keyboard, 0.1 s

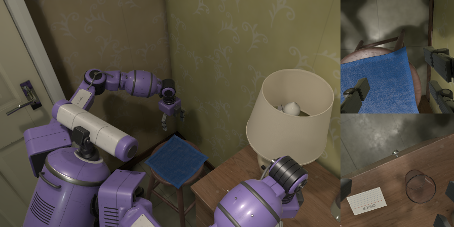R 211 943 426, -5 100 0, -2 0 100, 128. L -89 1349 1166, 0 100 0, 69 0 73, 91. Camera 1947, -5 74 67, 100 7 0

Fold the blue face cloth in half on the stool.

L> d1 f5
